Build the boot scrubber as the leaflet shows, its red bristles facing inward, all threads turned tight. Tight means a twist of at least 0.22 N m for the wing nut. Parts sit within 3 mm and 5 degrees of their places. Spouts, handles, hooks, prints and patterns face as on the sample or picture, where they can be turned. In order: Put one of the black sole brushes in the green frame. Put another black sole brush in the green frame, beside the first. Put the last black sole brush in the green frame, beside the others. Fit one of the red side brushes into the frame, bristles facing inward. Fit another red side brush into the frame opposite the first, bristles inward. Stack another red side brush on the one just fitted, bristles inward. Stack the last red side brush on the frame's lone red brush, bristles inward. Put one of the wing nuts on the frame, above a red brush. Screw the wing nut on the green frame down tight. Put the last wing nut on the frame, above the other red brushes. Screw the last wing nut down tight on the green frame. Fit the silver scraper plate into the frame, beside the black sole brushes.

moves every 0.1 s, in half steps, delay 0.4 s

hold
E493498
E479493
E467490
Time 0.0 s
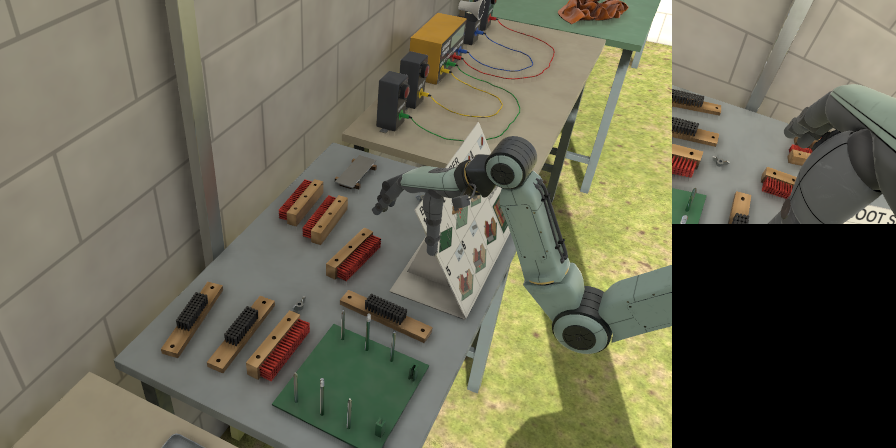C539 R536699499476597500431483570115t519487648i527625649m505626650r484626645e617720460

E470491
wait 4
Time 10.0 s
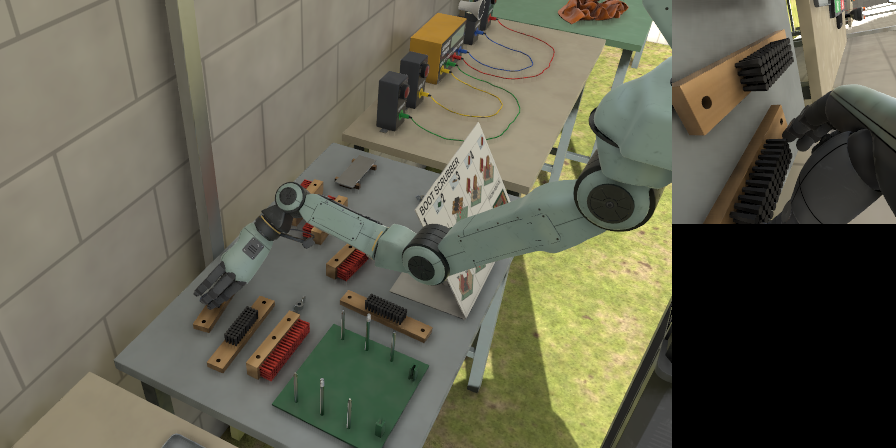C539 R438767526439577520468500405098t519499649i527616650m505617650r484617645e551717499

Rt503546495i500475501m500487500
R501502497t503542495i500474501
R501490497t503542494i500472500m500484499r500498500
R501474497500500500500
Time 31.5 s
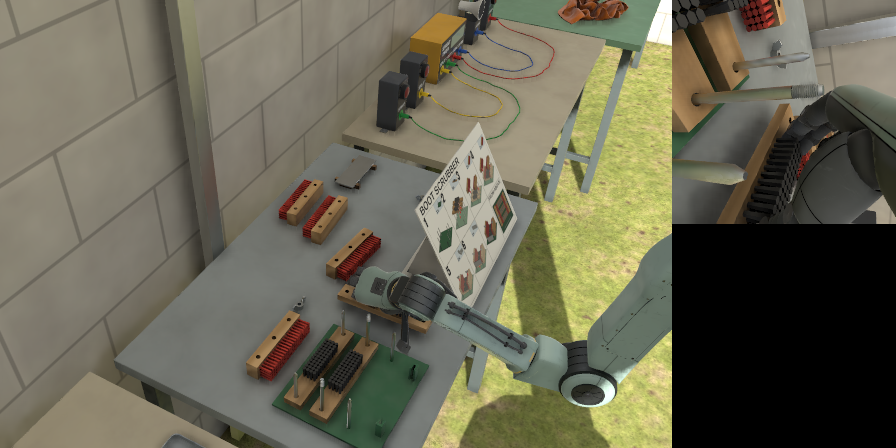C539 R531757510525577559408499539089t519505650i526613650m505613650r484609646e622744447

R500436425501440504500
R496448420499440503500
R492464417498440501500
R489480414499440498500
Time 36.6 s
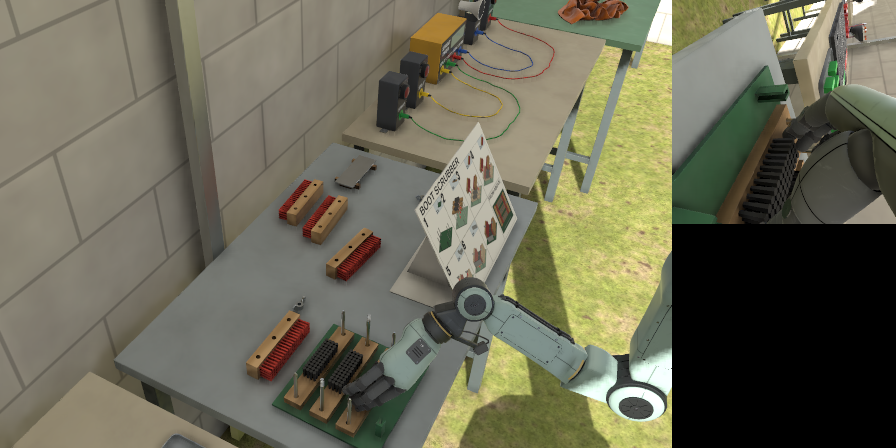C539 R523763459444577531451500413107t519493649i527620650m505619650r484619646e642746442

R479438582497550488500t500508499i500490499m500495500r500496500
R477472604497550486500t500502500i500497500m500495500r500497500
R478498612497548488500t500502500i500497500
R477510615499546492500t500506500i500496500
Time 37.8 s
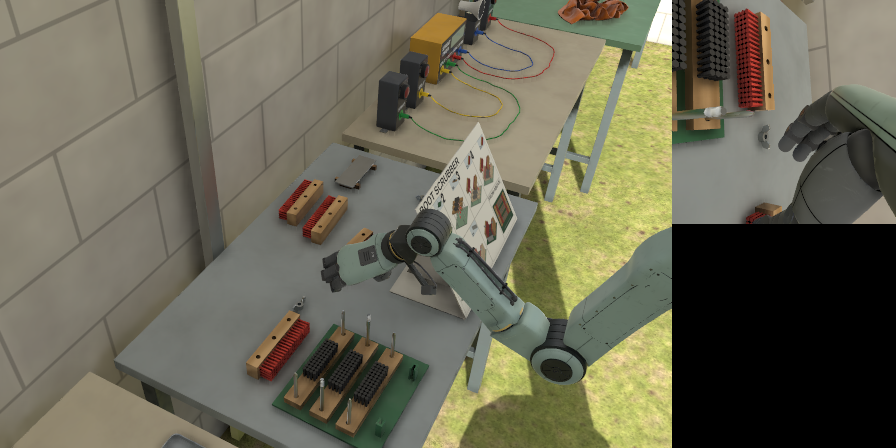C539 R514746516503583556401509493075t520509649i527603650m505604650r484604646e608739459

R484524593520548503500
R484526573518540501500
R490528549513528501500
R494532528510518498500
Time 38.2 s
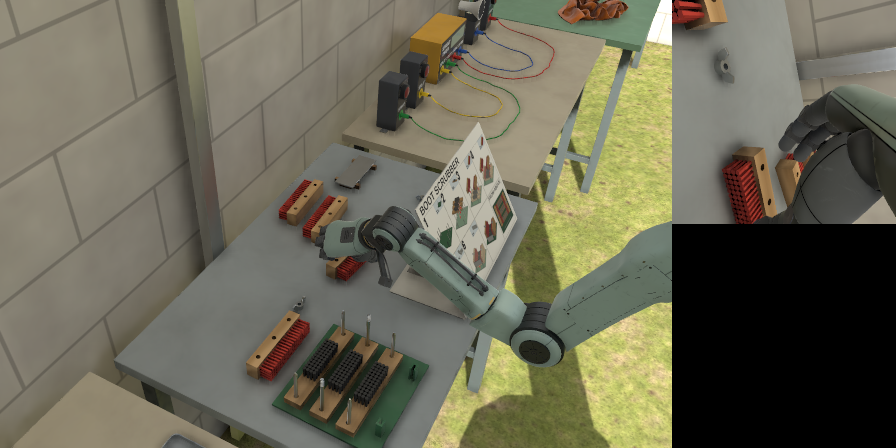C539 R511751541525577558406505534076t520509649i527603650m505604650r484604646e598733465

R498530512
R499522503
R502514499
hold
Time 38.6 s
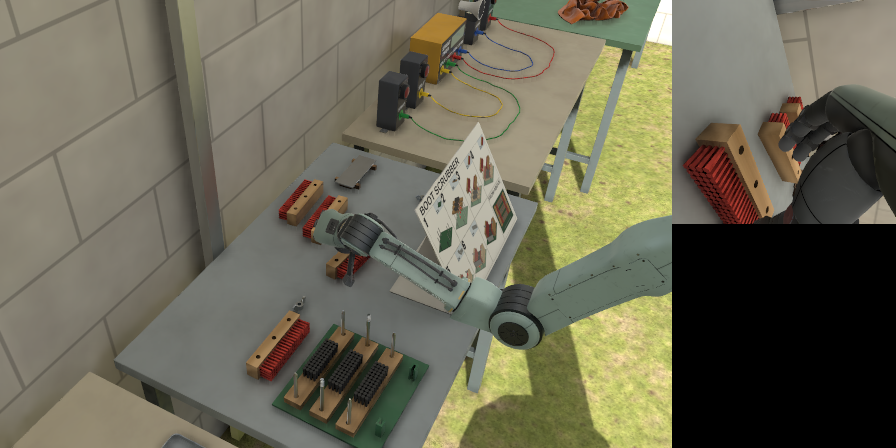C539 R509757553540572558417501556076t520509649i527603650m506604650r484604646e589727469

R500502500500500500500
hold
hold
R502506499
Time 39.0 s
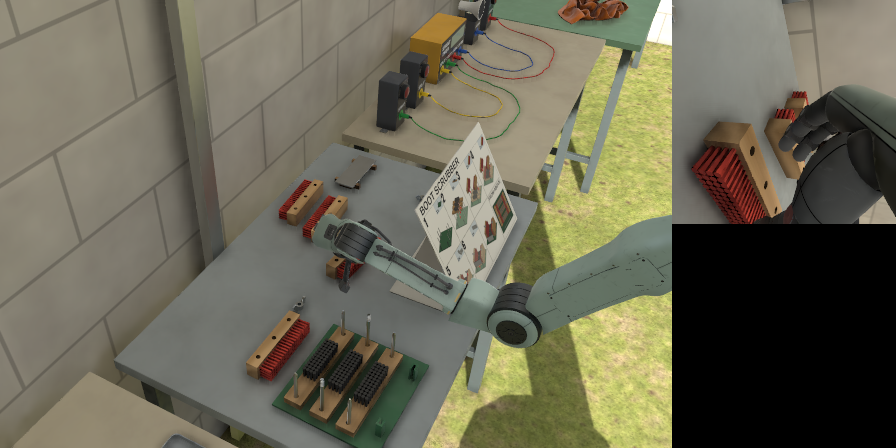C539 R509760554540571558417500556076t520509649i527603650m506604650r484604646e590727468

R504514499
R504524499501502502500
R502530499t500502500i500498500m500498500r500499500
R502534499t500505500i500494500m500495500r500495500
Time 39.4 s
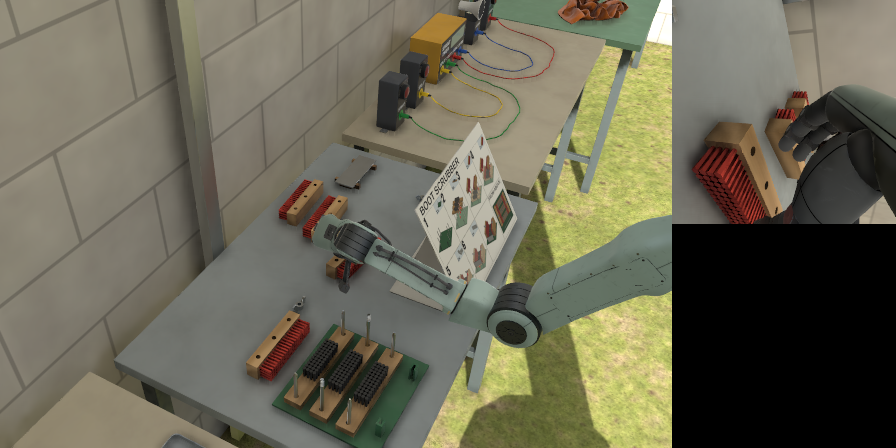C539 R509760554540571558417500556076t520509649i527603650m506604650r484604646e590727468

R500532500t500509500i500491500m500491500r500492500
R500526500t500511500i500489500m500490500r500489500
R500516500t500511500i500489500m500489500r500489500
R500508500t500508500i500495500m500495500r500495500
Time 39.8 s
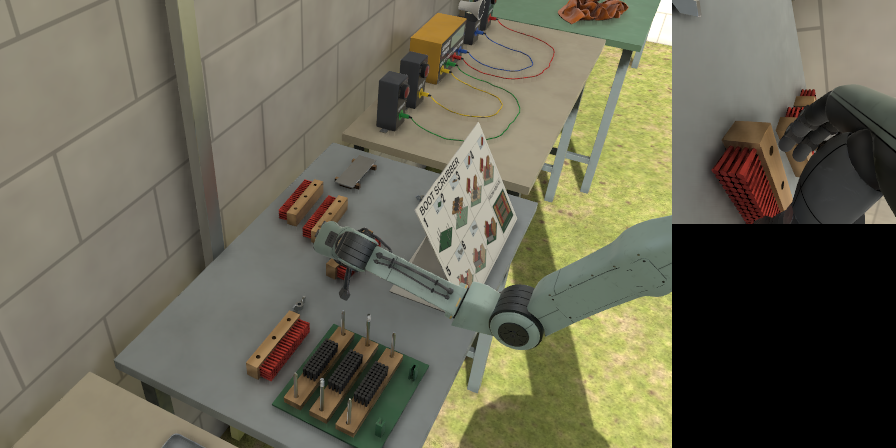C539 R510766553540571558418500557072t520510649i527601650m506602650r484603646e591728468

Rt500498500i500499500m500499500r500495500
Rt501514498i500492499m500496499r500496500
Rt503530493i500483497m500491497
Rt504542487i500476494m500488496
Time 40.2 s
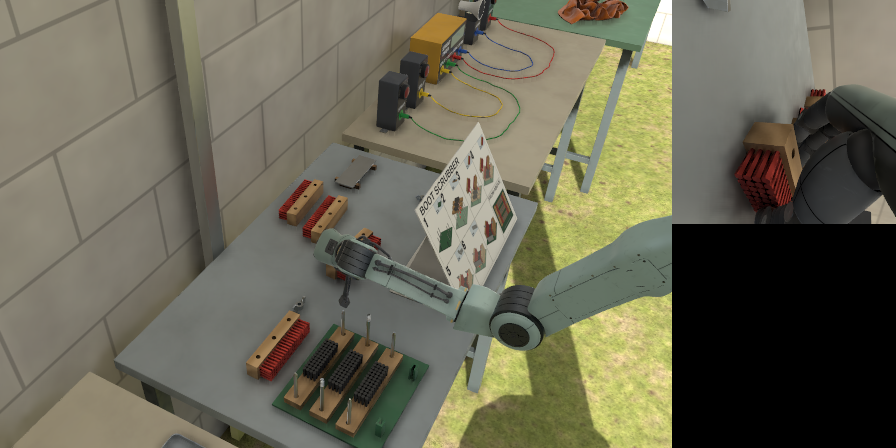C539 R510770554540571558418499557053t519520649i527591650m506592650r484591646e591728468

Rt504540488m500488496
R500492500t505541487i499473493m500484496r500497500
R500480500
R500462496502492499500t504539488i499473494m500484496
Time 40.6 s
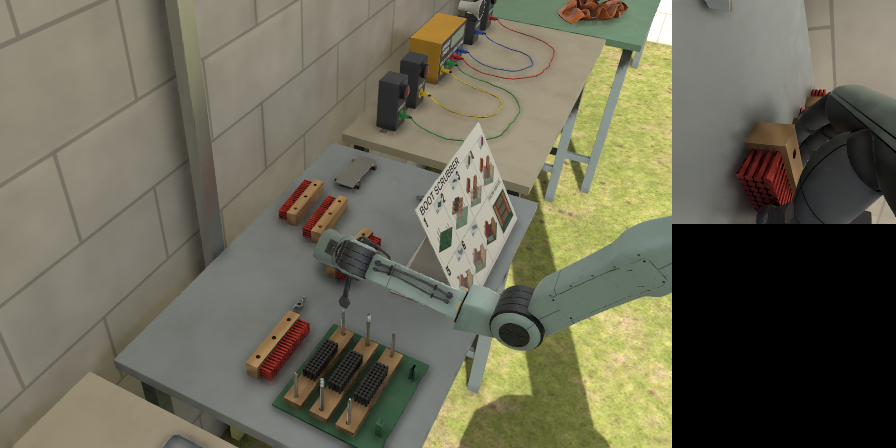C539 R510771553540571558418500557050t519522648i527591650m505592650r484587646e591728468

R502448484502476499500t503536490i500476495m500486497r500494498
R504442466504462499500t502532492i500479496m501487497
R501442450506456498500t501528493i500481496m501489497r500496499
R500444435507452497500t500523495i500484497m500491497
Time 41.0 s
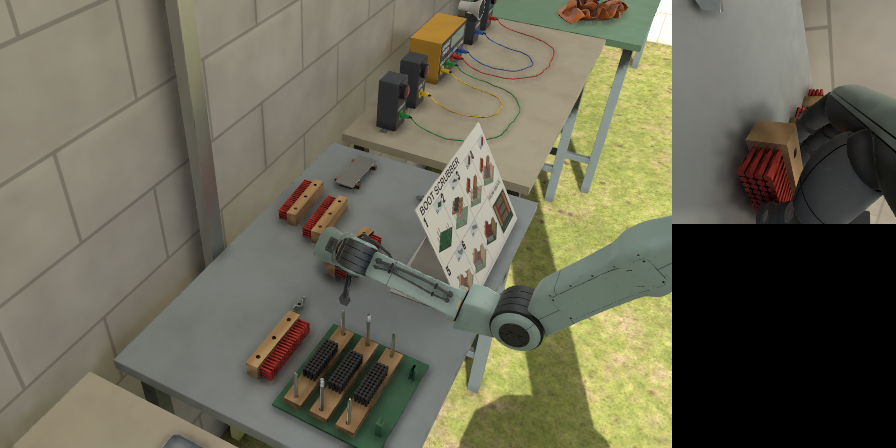C539 R510766553539571559416500555049t521523648i527591650m505591650r484585646e592729467

R499444418508448499500t499520496i500486498m500492498r500502501
R500444405506446500500t499519497
R502446398506448500500t500521496i499485498
R500452394506450500500t501526494i499483496m500490497
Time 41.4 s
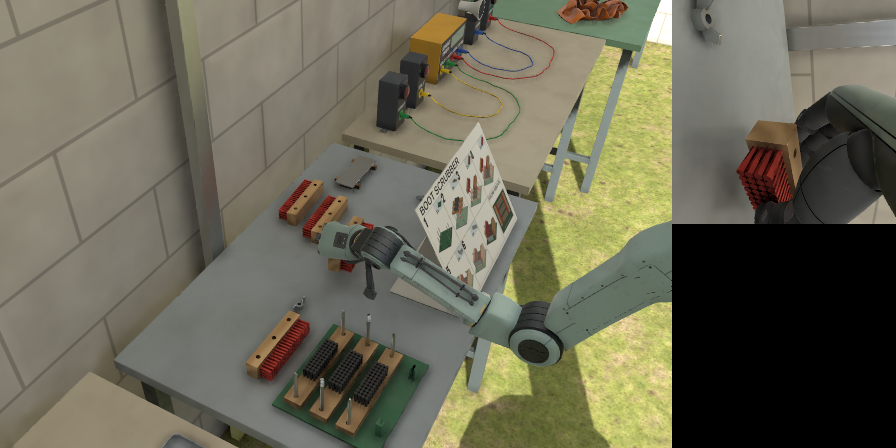C539 R509754543518568571403499525050t521522648i527591650m506591650r484581645e603736462

R498458393504454500500t501529493i499482496
R498462393502458499500m500490497
R499468390500460500500t502532492i500480496m500489497r500499500
R500472388500462500500t502534491
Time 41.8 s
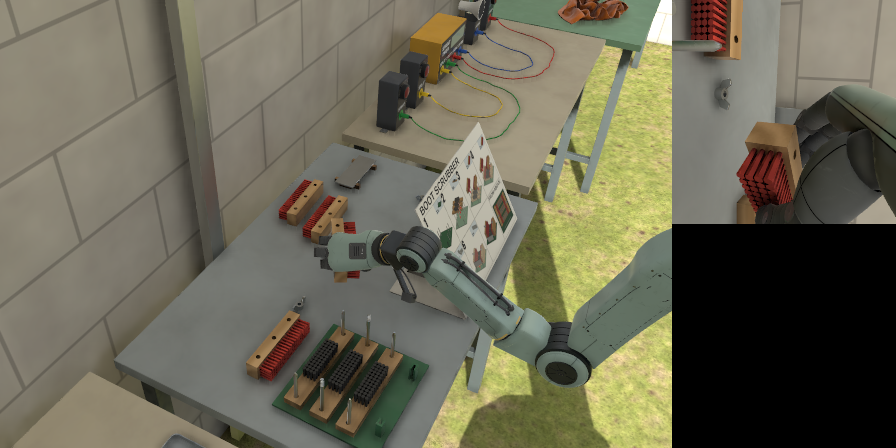C539 R508742521487564576401499484050t520521649i527590650m505591650r484582645e614742455

R500476388499464498500
R498482389497466499500r500501500
R497488387495468498500t502532492r500502500
R499494386494470496500t502530493i499480496
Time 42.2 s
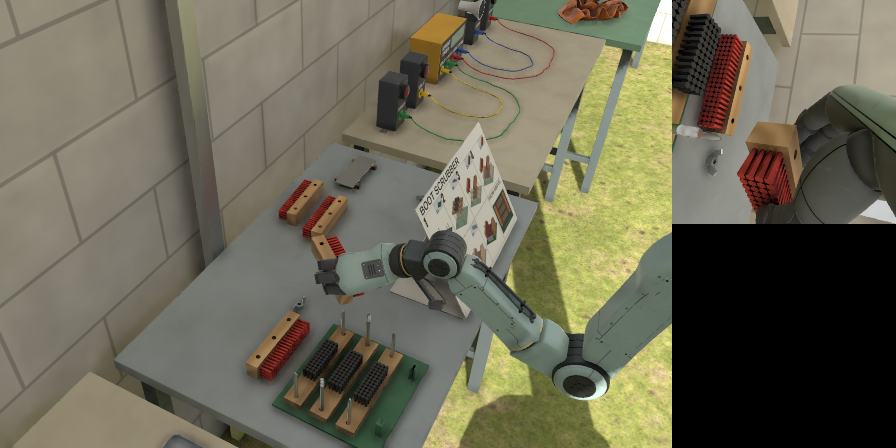C539 R507734496464562569411499455050t520522649i527590650m505591650r484582645e620743450

R499500386494472496500t502529493i499481496r500499500
R500508392493472494500t501527494i499482497m500490498r500497499
R500516403493472492500i500483497
R500522420493474494500t501526495r500501500
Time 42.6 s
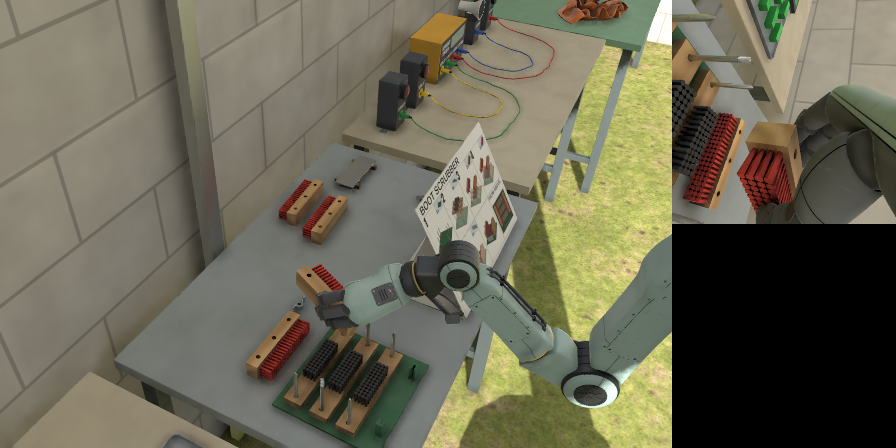C539 R506731471449564557425500434050t520522649i527590650m505591650r484583645e622744446

R502526445495474493500t501524495i500483497m501490497
R501524471496476495500i500484497r500501501
R500518489497484499500t501523495m500491497
R499514498497492499500r500499500
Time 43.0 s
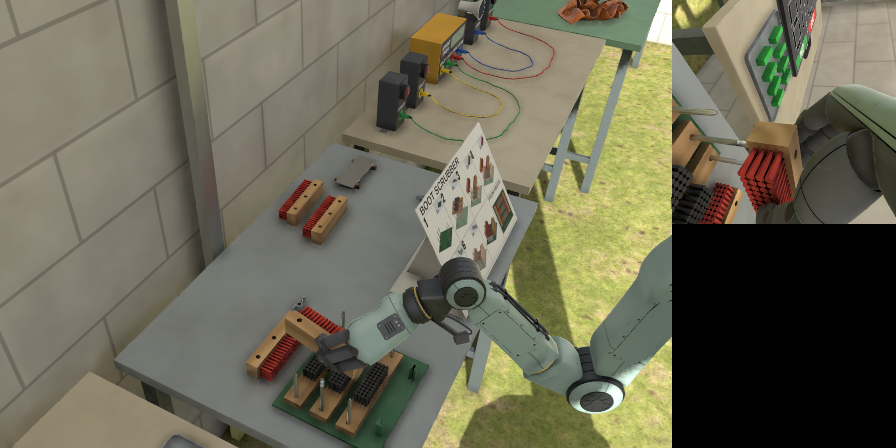C539 R506734449442569544440500420050t520522649i527591650m505591651r484581644e622744444

Rt501525495r500501500
R500502500t501527494i499483496m500490497
Rt502530493i499481496m501489497
Rr500499500
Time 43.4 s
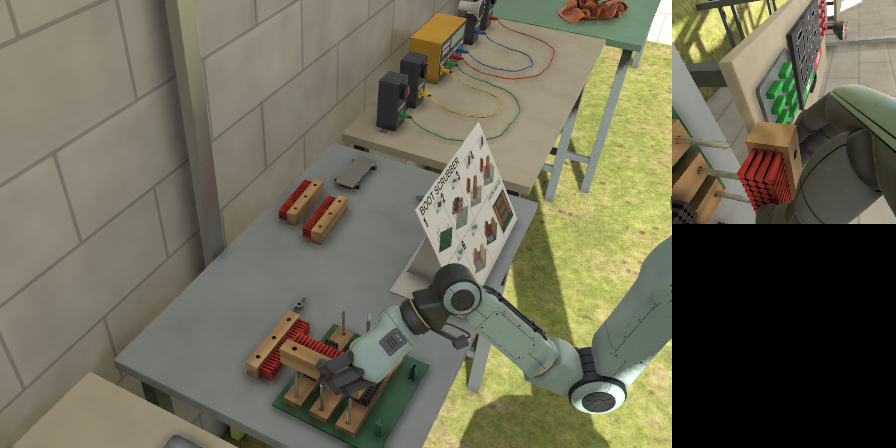C539 R506739445439571535450499413050t520521649i528590650m505591650r484582645e623744444

R500500500503500501500t502531492
R502500499506500504500m500489497
R502504499506498504500
R502506499503498503500t502531493r500501500
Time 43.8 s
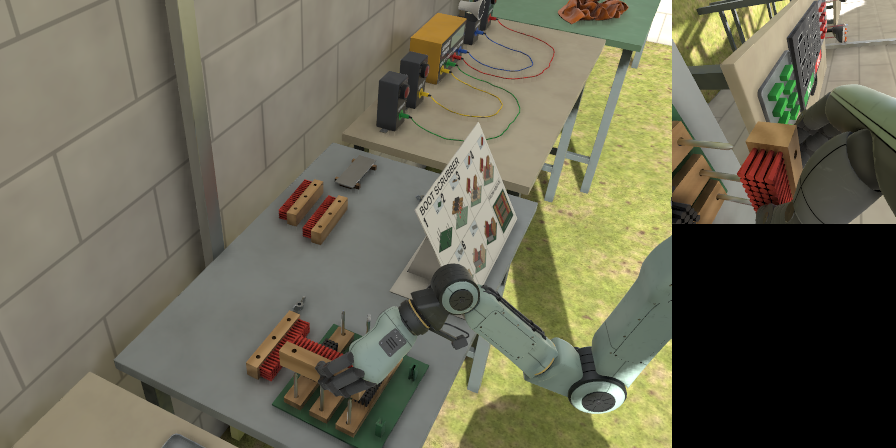C539 R506739444439571534451499413050t520521649i527590650m506591650r484583645e623744445

R502508499
R502510499
R500510500t501529493i500482496
R500510500t501527494i500483497m500490497r500499500
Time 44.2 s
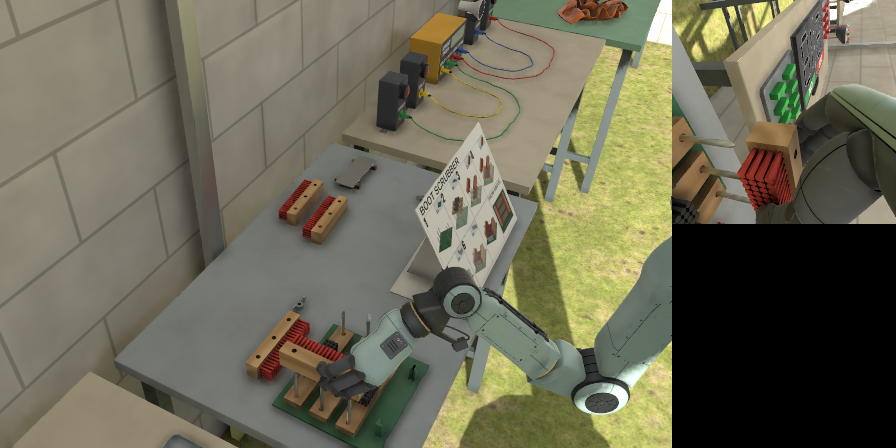C539 R506740445437568536451501413050t520522648i527590650m505591650r484582645e625745444

R500510500
R500508500t501526495
R500508500i499484497r500501500
R502510499t501525495
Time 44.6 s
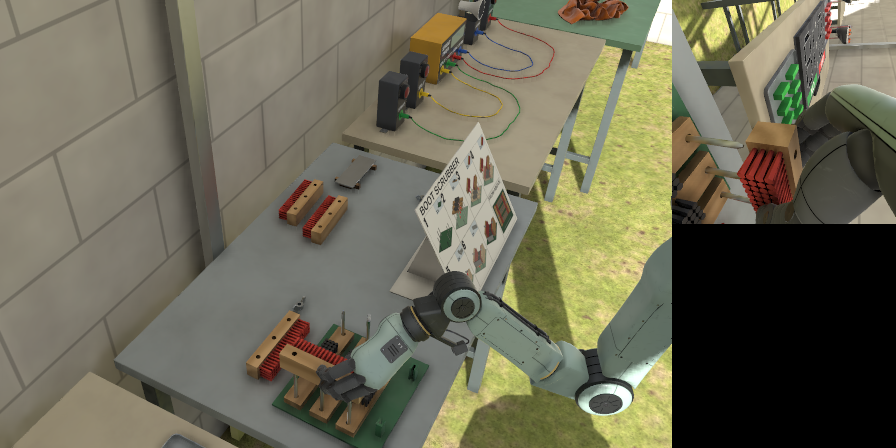C539 R506743445437568536451501413050t519521649i527590650m505591650r484583645e626745444

R502510499m500491498
R500510500i500484497r500499500
R500510500t501526494i500483497
R500510500
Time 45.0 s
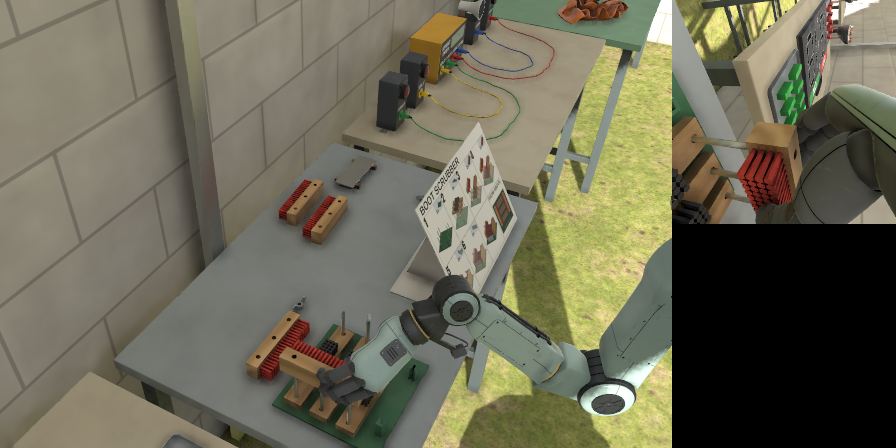C539 R506745445437568536451501413050t519521649i527590650m505591650r484583645e628745444

R500508500t501527494m501490497r500501500
Rt502528493i500482496
Rt502530493i500481496m501489497
Rm500489497r500499500
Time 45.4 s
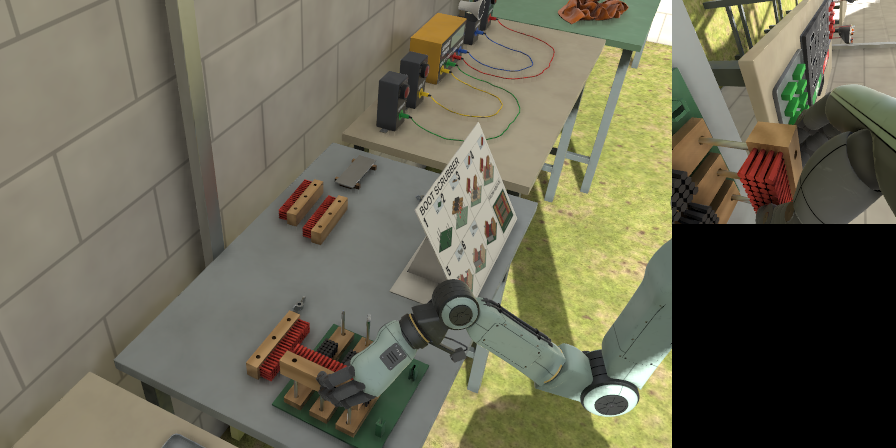C539 R506747445437568536451501413050t519521649i527590650m505591650r484582645e629745444

Rt502531493
R502502499
R502510499
R500520500t502529493r500502500
R500536500
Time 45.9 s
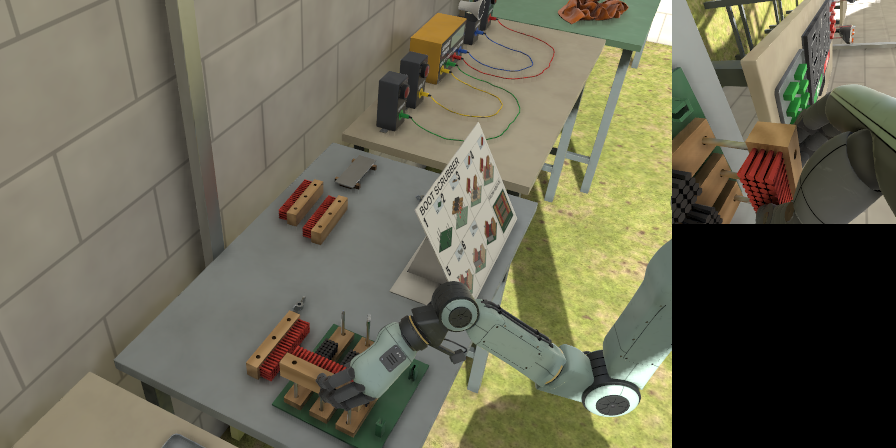C539 R506748445437568536451501413050t520522649i528590650m506591650r484582645e629745444

R500546500
R502550499t502528493i499482496r500498499
R500546500t501520496i499487498m500493498
R501538502t500506500i500496500m500498500r500499500
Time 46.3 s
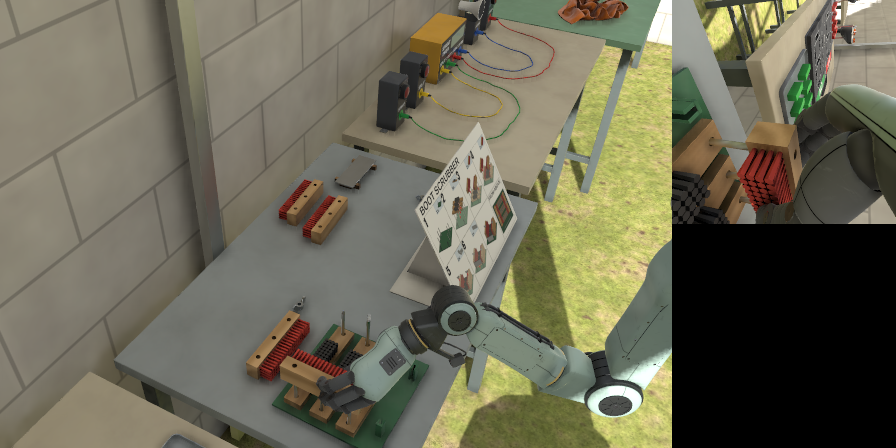C539 R506753445437568536451501413050t520521649i528590650m506591650r484583645e631746443

R501524502t500499500i501500500m500501500r500502501
R500512500i500501500r500503501
Ri500501500m500501500r500503500
Rt500500499i500501500m500501500
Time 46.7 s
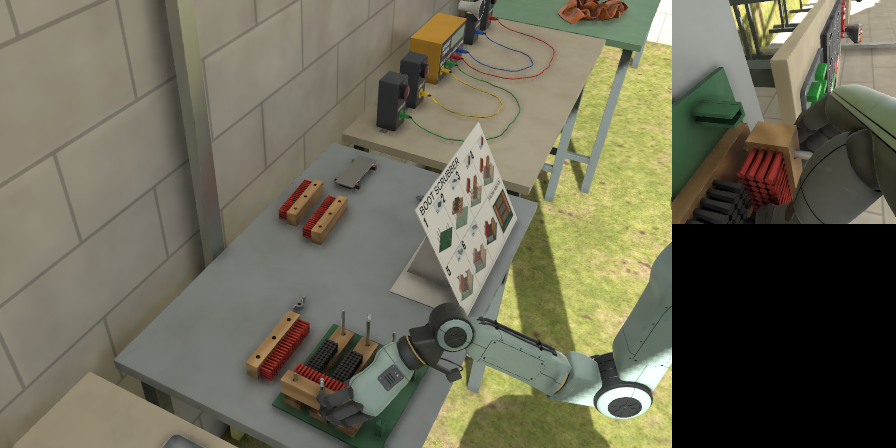C539 R506763445437568536451501413051t520521649i527591650m506591650r484582644e635746443

Rt500498500i500503500m500504500r500504500
Rt500493500i500507500m500507500r500509500
Rt500492500i500507499r500513500
Rt501493500i500504500m500503499r500511500
R502496499t501496500
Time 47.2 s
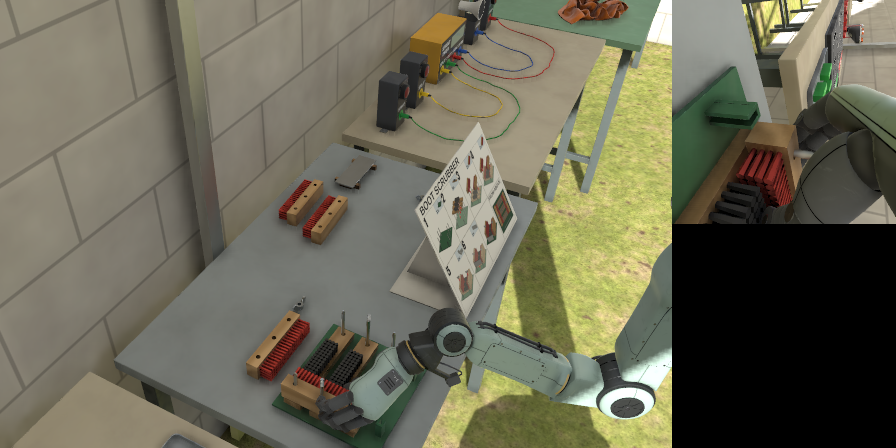C539 R506764445437568536451501413055t519519648i528593650m506593651r484585645e636746443

R502484499
R500464500499504496500i500501500m500502500r500503500
R496434501487518490500t500498500i500504500m500505500r500505500
R495414504475530482500
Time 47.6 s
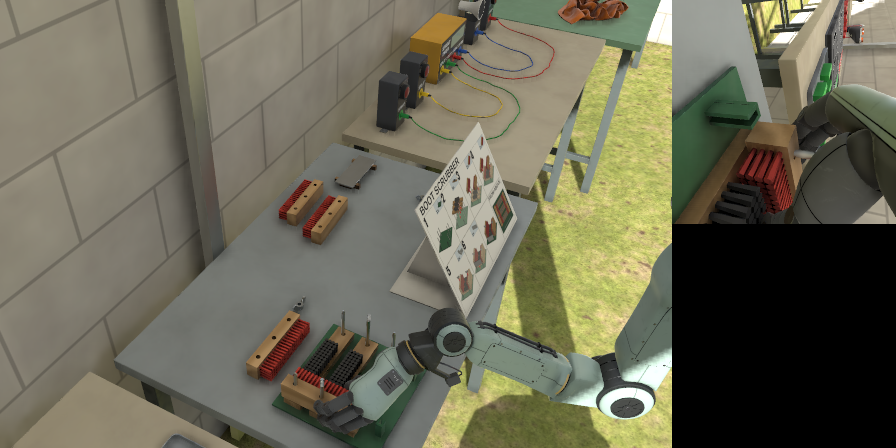C539 R506764445437568536451501413069t519511648i528599650m505599650r484598645e636746443

R494412511465536484500
R493422520457538489500
R491438532453538495500
R486454540454538499500
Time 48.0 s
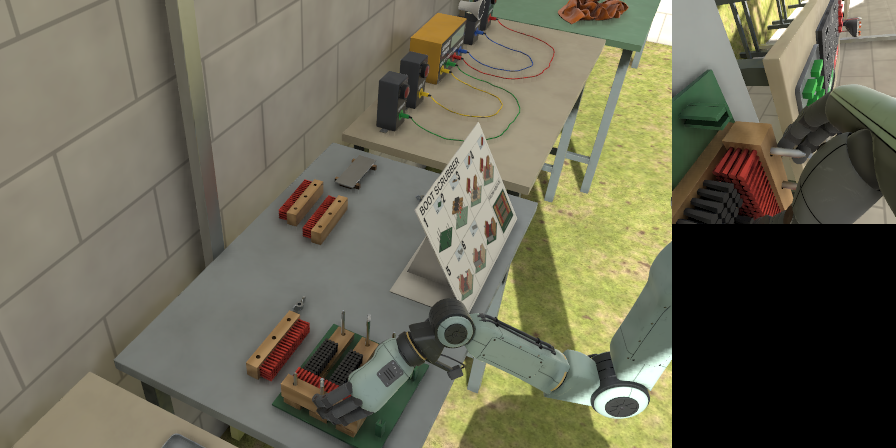C539 R506754445444574537444498417073t520509649i528602650m505602650r484602645e627745444

R479468549454540499500
R472482554455540496500
R466492561457540496500
R462498567458542493500
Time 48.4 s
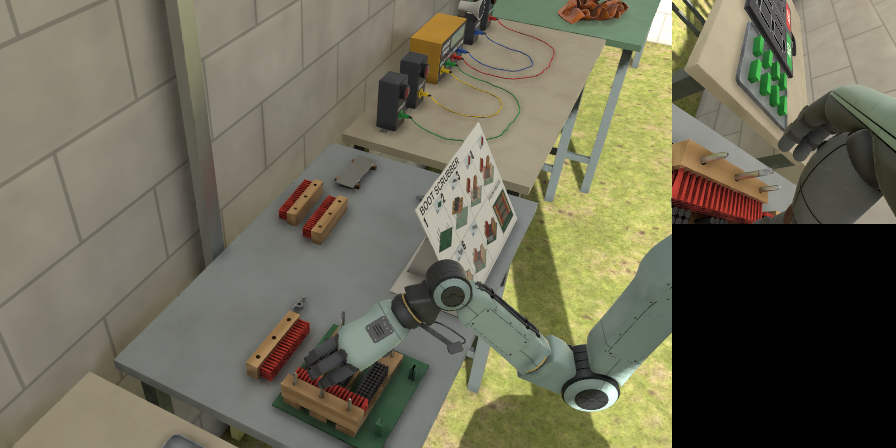C539 R505739449458588524422479441076t520508649i528603650m505604650r484604645e618743447

R459504570458540491500
R456512574457538489500
R453520575455538486500
R453524575454536486500
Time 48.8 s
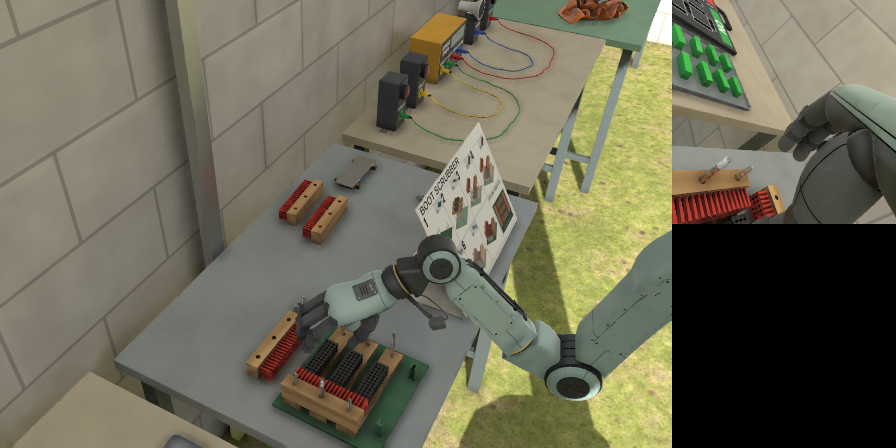C539 R499735461466594504408467477076t520508649i528603650m505604650r484604645e611741452

R455530574452532489500
R456538572452530489500
R461546563458528491500
R466554550464522495500
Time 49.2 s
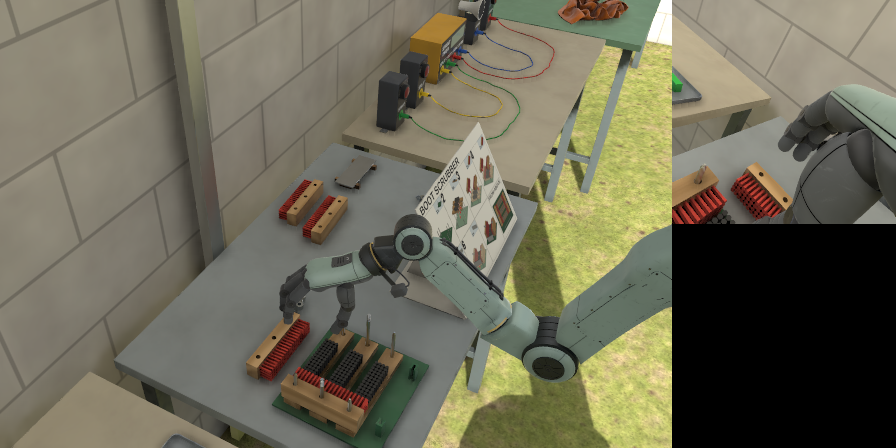C539 R489739477473594479404476516076t520508649i528603650m505604650r484604645e601736461

R479556532473516498500
R490550517485512500500
R496536506
R500522500
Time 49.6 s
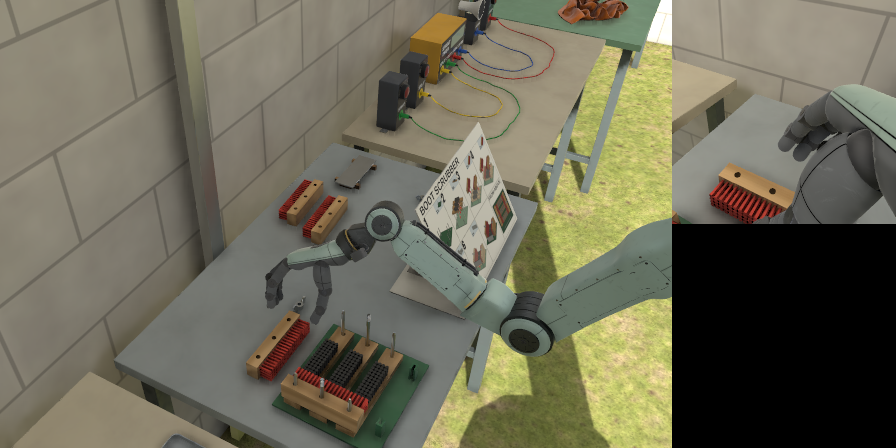C539 R480747491473584453409494542076t520508649i528603650m505604650r484604645e595730470

R500510500
R500504500
hold
hold
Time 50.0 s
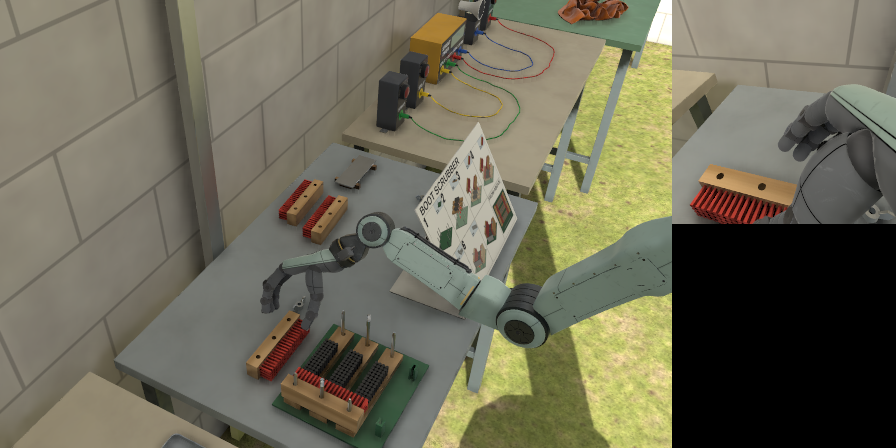C539 R477756494470579446412500548076t520508649i528603650m505604650r484604645e595730470

R501506497
R501514497499500498500
R501526497
R499532498t500503500i500499500m500498500r500498500
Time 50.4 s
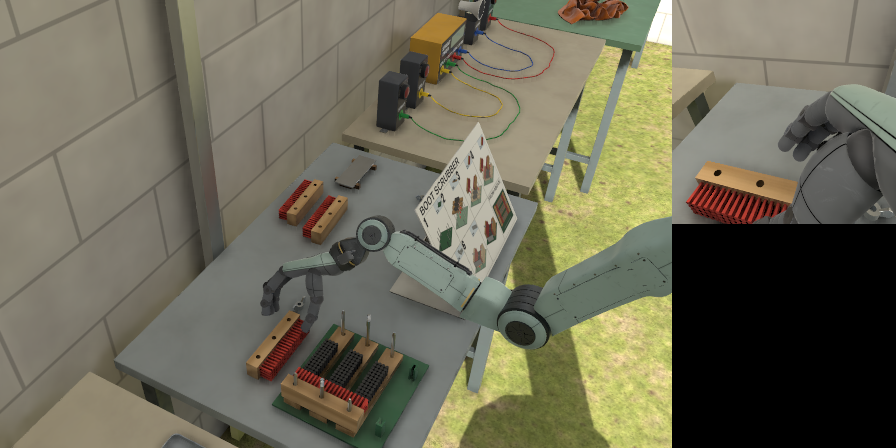C539 R477757494470579447412499548076t520508649i528603650m505604650r484604645e595730470

R499536498498500501500t500507500i500496500m500495500r500495500
R500534500t500510500i500492500m500492500r500491500
R502526499500500500500t500511500i500490500m500490500r500489500
R502518499t500511500i500489500m500489500r500489500
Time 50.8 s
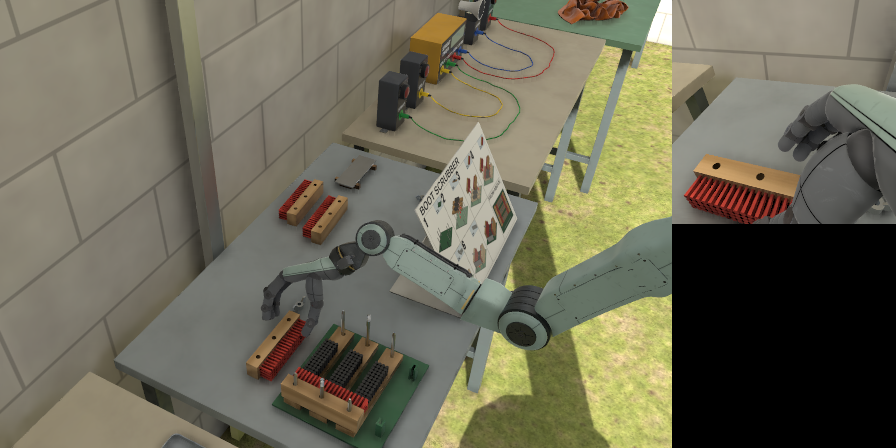C539 R477762494471579446412500548076t520509649i528603650m505603650r484604645e596731470

Rt500503500i499498500m500499500r500496500
Rt501516497i499492498m500497499r500498500
R500502500t502532492i499484497m500493498r500496499
Rt503541488i500477495m500489497r500494499
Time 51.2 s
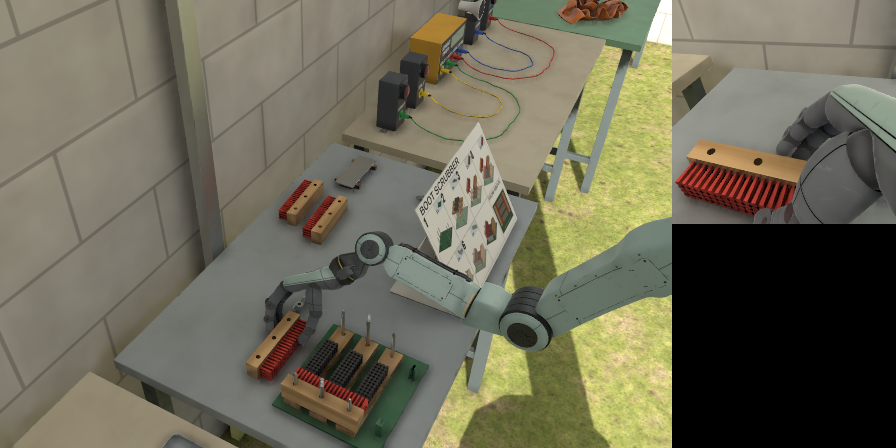C539 R477768493471579446412500548054t520520649i528593650m505593650r484592645e596731470

hold
R500496500t502541487i500474494m500486497
R500484500r501494499e500484500
R500470500e498468501
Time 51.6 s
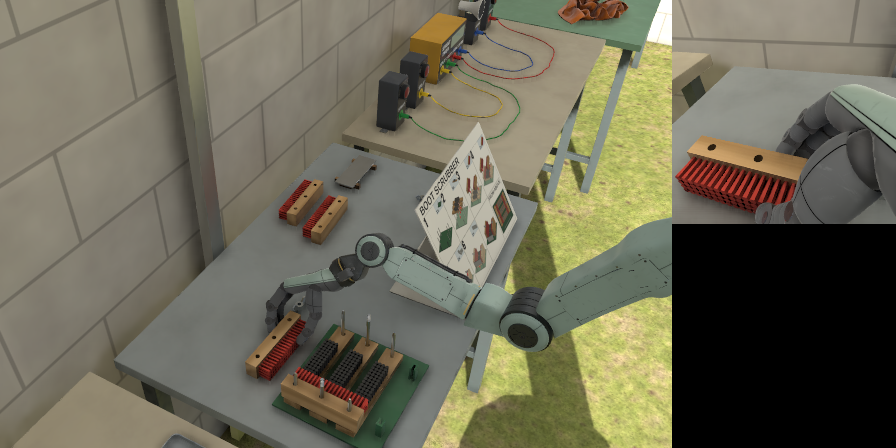C539 R477768493471579446412500548050t521523648i527592650m505592649r484591645e596731470

R500460500t502540487i500475494e498458501
R500454500t501538488i500477495m501488497e498458501
R500446500t501535490i500478496m501489498e498458501
R500450500t500533491i500480496m500490498r500495499e500458500
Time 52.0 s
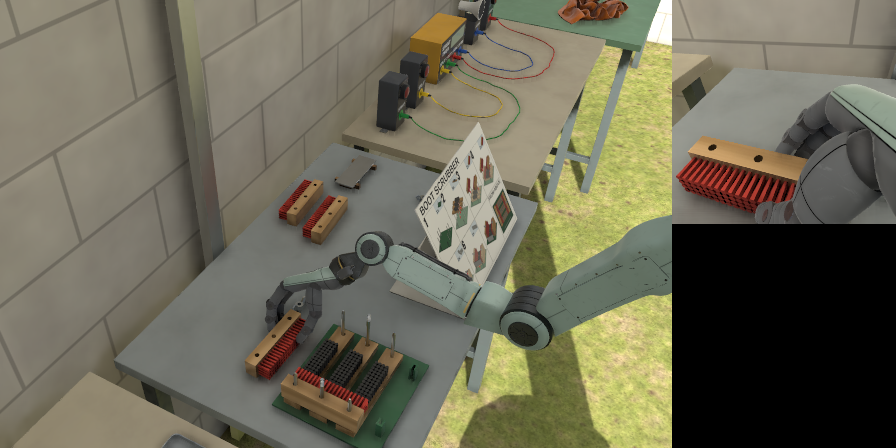C539 R477765493471579446412500548050t521523648i527592650m505591649r484591645e596728469

R500454500e500458500
R500458500t500532492i499481496r500496500e500460500
R501460502t500531492e500460500
R501460502t500530493i500482497e500460500
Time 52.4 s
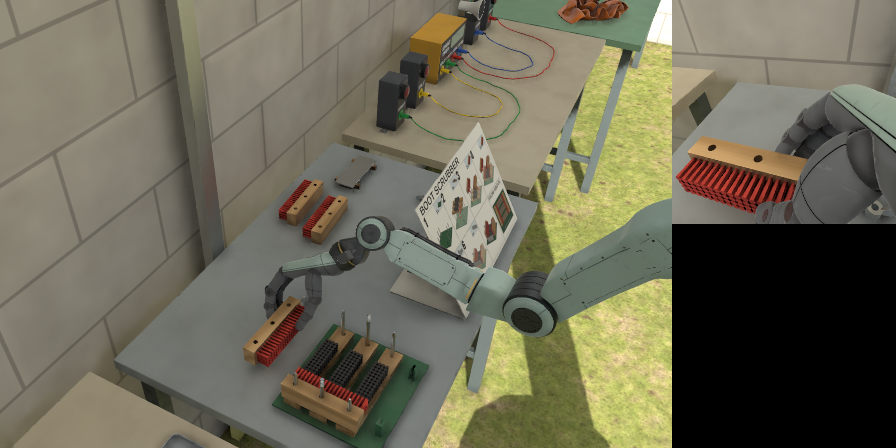C539 R477754493471579446412500548050t521523648i527592650m506592650r484591645e596718470

R500458500t500529493m501491498e500460500
R500460500e500460500
R502460499i500483497e500460500
R502460499t500530493r500495499e500460500
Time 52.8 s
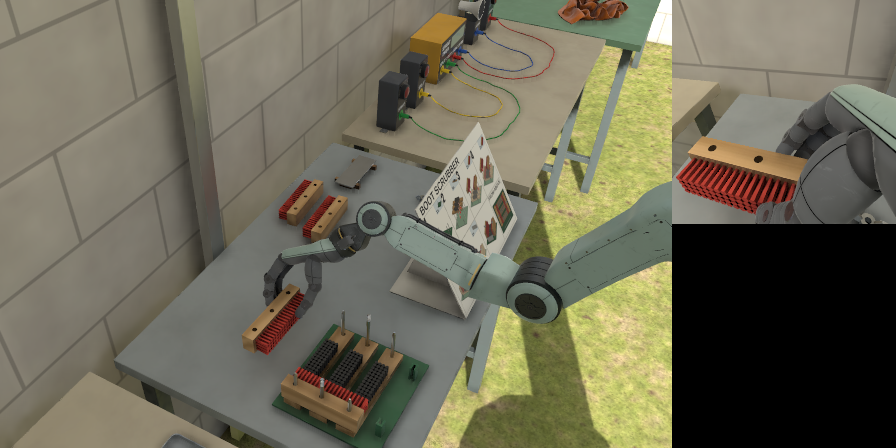C539 R477745493471579446412500548050t520523649i527592650m505592650r484591646e596709470

R500460500e500460500
R500458500t500532492i500482497m500490498e498460501
R500460500e500460500
R500458500e500460500
